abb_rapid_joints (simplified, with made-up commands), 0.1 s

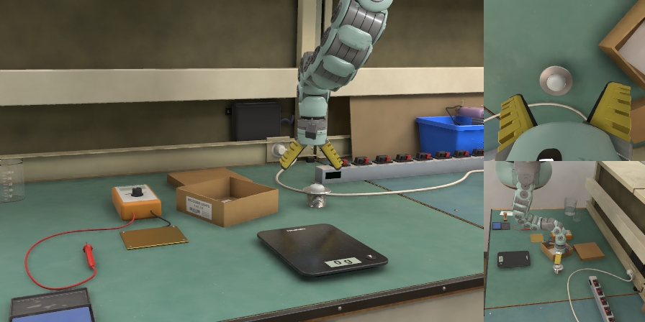R joints -78 -5 -12 28 -23 -32 0, 253 204 93, 0 -1 -100, -94 35 0, 87. Torso joints 830. Camera -346 -891 373, 35 91 -21, 93 -36 1
MoveAbsJ [-77.8,-4.7,-11.7,27.7,-22.5,-31.8,0.0], v10, fine, tool0;
g_MoveTo 87.1;
Set_torso [830.0];

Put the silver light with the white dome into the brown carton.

MoveAbsJ [-75.1,-4.7,-11.0,27.7,-21.4,-31.9,-0.2], v150, fine, tool0;
